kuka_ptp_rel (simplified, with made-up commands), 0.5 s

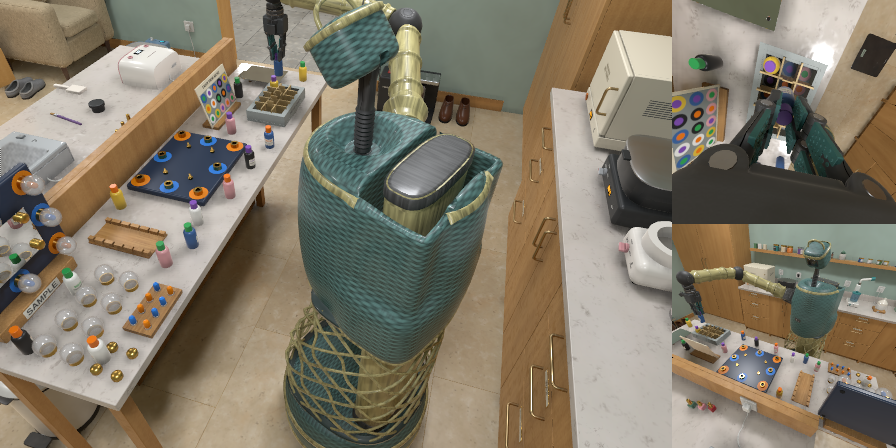R joints 120 57 67 83 106 95 -88, 797 -478 212, 0 1 -100, -92 -38 0, 17. Torso joints 557. Base. Camera -458 755 1015, 43 -57 -70, -78 -63 2

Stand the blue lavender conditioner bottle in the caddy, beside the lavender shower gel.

PTP_REL {A1 -1.93, A2 0.67, A3 -0.03, A4 -2.94, A5 -1.24, A6 -0.94, A7 -3.53}
GRIP(11.5)
